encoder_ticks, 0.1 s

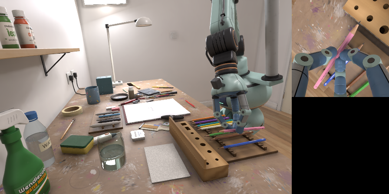R joints -50 39 84 11 27 122, 366 551 92, 9 44 -89, 13 -90 -42, 4, tips 0 -15 148, 6 4 146, -6 4 146. Torso joints 194. Base. Camera 669 903 328, -16 -94 -30, -98 19 -7
1478,2493,3008,2177,2357,3441,4,0,-15,148,6,4,146,-6,4,146,194,0,0,2048

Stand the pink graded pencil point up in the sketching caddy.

1474,2442,3150,2321,2106,3268,0,0,-5,144,-1,-4,141,0,-3,141,194,0,0,2048
